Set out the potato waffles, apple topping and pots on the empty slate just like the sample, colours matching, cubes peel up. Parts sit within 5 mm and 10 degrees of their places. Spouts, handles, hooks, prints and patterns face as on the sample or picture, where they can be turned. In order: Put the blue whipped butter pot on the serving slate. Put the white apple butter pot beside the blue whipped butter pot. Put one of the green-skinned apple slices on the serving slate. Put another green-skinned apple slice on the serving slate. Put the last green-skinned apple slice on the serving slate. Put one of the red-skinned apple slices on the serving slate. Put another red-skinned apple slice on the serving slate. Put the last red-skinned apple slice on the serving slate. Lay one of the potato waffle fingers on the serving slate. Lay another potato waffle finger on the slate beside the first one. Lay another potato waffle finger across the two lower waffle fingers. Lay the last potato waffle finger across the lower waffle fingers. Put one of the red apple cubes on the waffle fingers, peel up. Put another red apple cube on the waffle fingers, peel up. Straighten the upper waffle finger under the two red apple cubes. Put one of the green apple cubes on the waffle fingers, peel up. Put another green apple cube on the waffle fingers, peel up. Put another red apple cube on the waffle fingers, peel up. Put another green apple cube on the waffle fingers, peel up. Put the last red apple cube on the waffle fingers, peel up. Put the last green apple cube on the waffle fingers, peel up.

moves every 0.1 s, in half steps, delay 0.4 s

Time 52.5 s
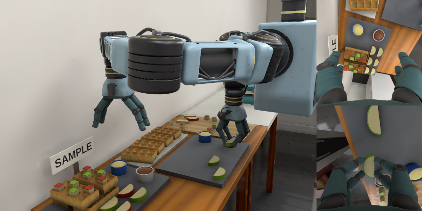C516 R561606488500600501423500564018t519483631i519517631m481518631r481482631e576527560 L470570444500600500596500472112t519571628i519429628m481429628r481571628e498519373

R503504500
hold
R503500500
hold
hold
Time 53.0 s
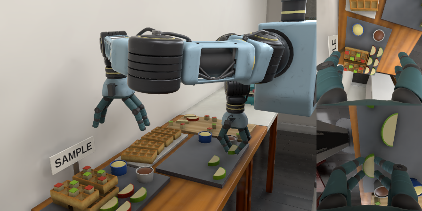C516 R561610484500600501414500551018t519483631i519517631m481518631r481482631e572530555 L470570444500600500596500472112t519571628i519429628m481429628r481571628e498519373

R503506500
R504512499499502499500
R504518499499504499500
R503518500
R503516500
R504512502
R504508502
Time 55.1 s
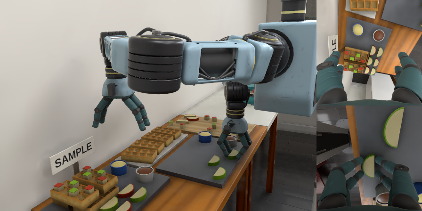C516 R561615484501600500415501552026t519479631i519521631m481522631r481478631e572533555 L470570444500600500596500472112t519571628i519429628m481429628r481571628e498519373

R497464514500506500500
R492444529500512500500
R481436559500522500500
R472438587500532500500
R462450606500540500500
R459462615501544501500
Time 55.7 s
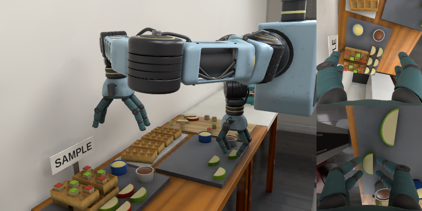C516 R561611485501600500416501554030t519477631i519523631m481523631r481477631e572531556 L470570444500600500596500472112t519571628i519429628m481429628r481571628e498519373

R458476619501546501500
R456486620501548501500
R458492622500548500500
R458498622500546500500
R458502622501546501500
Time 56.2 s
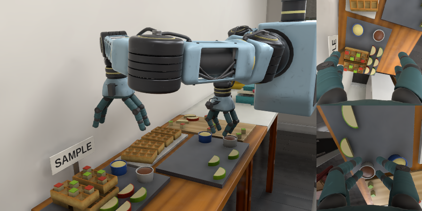C516 R553600505500600499432501574030t519477631i519523631m481523631r481477631e587523568 L470570444500600500596500472112t519571628i519429628m481429628r481571628e498519373

R459506620503546500500e531498510
R459508620503546500500e518498505
R458510619503546500500
R456514620501546501500
R456516620501546501500
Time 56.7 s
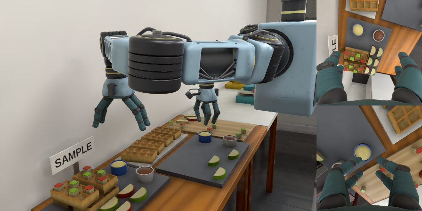C516 R543599531500600499462501593030t519477631i519523631m481523631r481477631e601522574 L470570444500600500596500472112t519571628i519429628m481429628r481571628e498519373

R458520619501546501500
R459522615503544500500
R462524603503540500500
R467522588503536500500
R475522567503528503500
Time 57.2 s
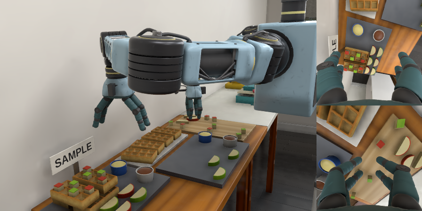C516 R533602557500600499496501600030t519477631i519523631m481523631r481477631e604523575 L470570444500600500596500472112t519571628i519429628m481429628r481571628e498519373

R481520547503520503500
R491514528
R495508513
hold
R501502501
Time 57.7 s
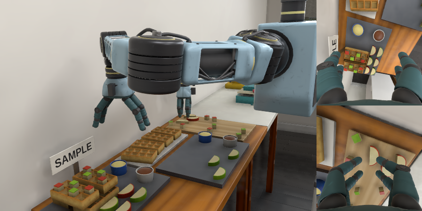C516 R525607577500600499523501597030t519477631i519523631m481523631r481477631e598527573 L470570444500600500596500472112t519571628i519429628m481429628r481571628e498519373

hold
R501500499500502500500
hold
hold
hold
R503508500t500501500i500497500m500497500r500503500
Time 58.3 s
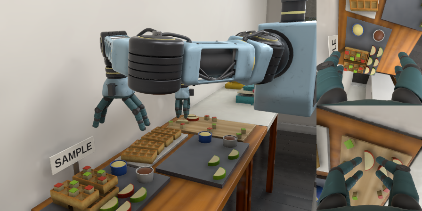C516 R524609579499600500526500597030t519477631i519523631m481523631r481477631e597528573 L470570444500600500596500472112t519571628i519429628m481429628r481571628e498519373

R503518500t500505499i500492498m500492498r500508498
R501528499501498499500t500501500i500498500m500498500r500502500
R501532499t500504499i500493498m500494498r500506498
R503528497t500499501i500503501m500503501r500497501
R504522499
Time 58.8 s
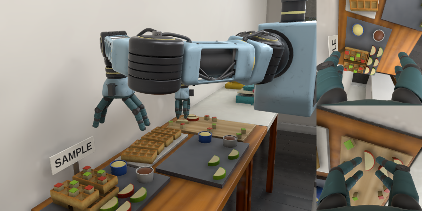C516 R524609579500600500527500596028t519477631i519522631m481522631r481478631e597529572 L470570444500600500596500472112t519571628i519429628m481429628r481571628e498519373

hold
hold
hold
hold
Rt500505500i500495500m500495500r500505500
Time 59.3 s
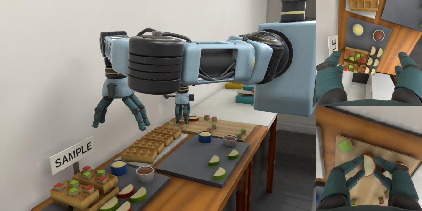C516 R524615579500600500526500597025t519479631i519520631m481520631r481480631e595531572 L470570444500600500596500472112t519571628i519429628m481429628r481571628e498519373

hold
Rt500502500i500498500m500498500r500502500
Rt500503498i500495498m500496498r500504498
Rt500505498i500491497m500493497r500508497
hold
R501498499r500506498
R501494499
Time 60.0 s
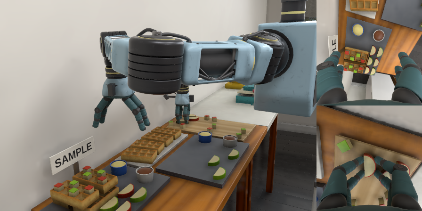C516 R524616579500600500526500597021t519482632i519519632m481518631r481481631e595532572 L470570444500600500596500472112t519571628i519429628m481429628r481571628e498519373

R501488499
R503484500
R501480499
R503478497500502500500
R503474483500508500500
